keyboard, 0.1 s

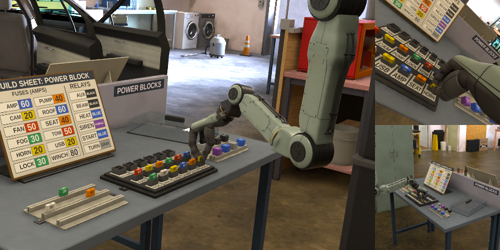R 89 563 1747, 0 100 0, -80 0 60, 3, tips 19 45 148, 30 66 150, 9 67 149, -14 52 68. Base. Camera 613, 2 25 97, 100 -8 0

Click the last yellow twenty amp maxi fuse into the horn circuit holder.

> x3 thumb -1 -11 5 index 1 5 2 middle 1 6 3
